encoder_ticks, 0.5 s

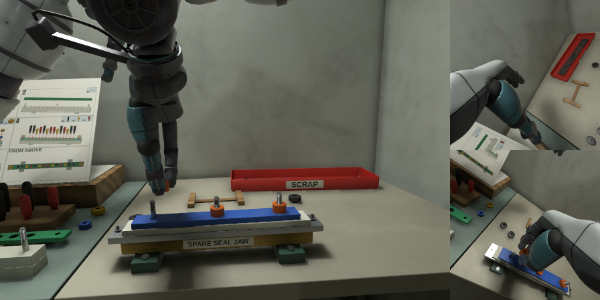R joints 138 23 -108 134 53 -66 88, 511 123 132, 0 -1 -100, 82 57 0, 12, tips 21 41 153, 34 71 154, 9 74 155. L joints 79 45 -7 119 52 -115 28, 676 360 313, 0 0 -100, -100 0 0, 119, tips 21 14 152, 30 -130 154, 6 -130 154. Torso joints 359. Base. Camera 231 -173 242, 83 53 -17, 53 -85 -3
3621,2309,815,3573,2654,1298,3053,12,21,41,153,34,71,154,9,74,155,2952,2557,1971,3407,2635,738,2362,119,21,14,152,30,-130,154,6,-130,154,359,0,0,2048

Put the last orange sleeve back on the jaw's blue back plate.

3603,2283,815,3575,2633,1278,3080,0,22,54,150,33,67,153,8,68,152,2953,2557,1971,3407,2634,737,2362,119,21,13,152,30,-130,154,6,-130,154,359,0,0,2048
